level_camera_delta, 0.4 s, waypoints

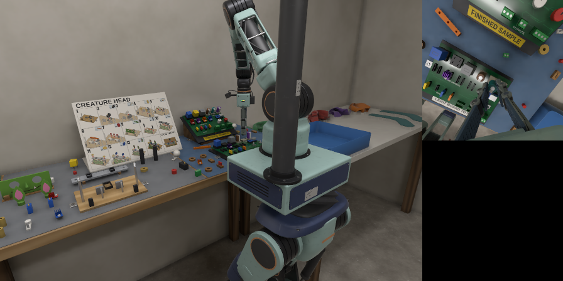R 150 368 1218, 1 100 0, 20 -1 98, 20. Base. Camera 448, -1 33 94, 100 3 0

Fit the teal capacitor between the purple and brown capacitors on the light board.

R499501500500500500480 B500500500
